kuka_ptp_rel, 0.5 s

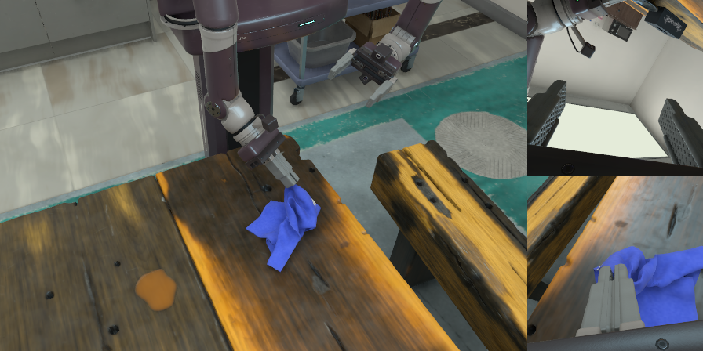R joints 3 18 86 77 146 50 -1, 430 -112 109, 65 40 -65, 53 -85 1, 3. L joints 22 39 49 107 -86 -87 1, 362 71 257, 42 -91 -7, 87 42 -27, 94. Torso joints 784. Camera 1054 -474 865, -63 30 -72, 43 90 0

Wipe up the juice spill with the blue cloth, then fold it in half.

R: PTP_REL {A1 13.19, A2 -17.23, A3 -10.11, A4 17.76, A5 -12.55, A6 -6.42, A7 9.65}
R: GRIP(0.0)
L: PTP_REL {A1 -0.10, A2 0.03, A3 -0.05, A4 -0.06, A5 0.09, A6 0.00, A7 0.10}
